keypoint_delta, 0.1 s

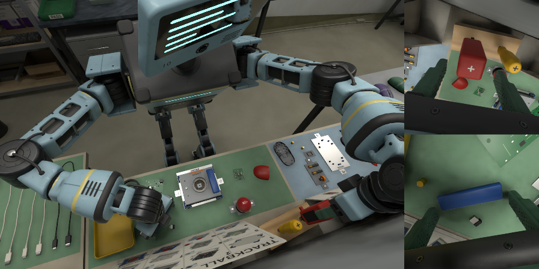R -117 703 92, 6 100 -3, 48 0 88, 104. L 335 483 92, -1 100 0, -92 -1 -39, 70. Base. Camera 727, 2 85 52, 100 -3 0

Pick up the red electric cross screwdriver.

R507473502495500497492500509 L501527499500500499499500502 B500500500
